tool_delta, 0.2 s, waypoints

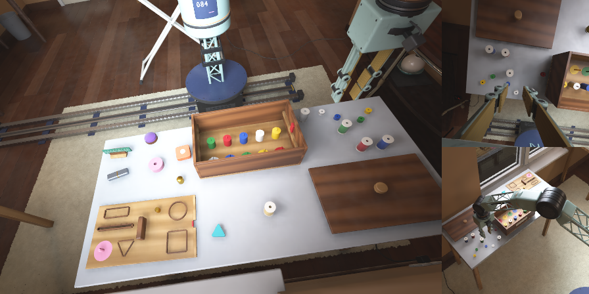R 326 472 464, -2 100 3, -99 -2 -12, 44. Camera 1363, -9 84 53, 99 10 0

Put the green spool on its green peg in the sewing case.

R524477529502503498500
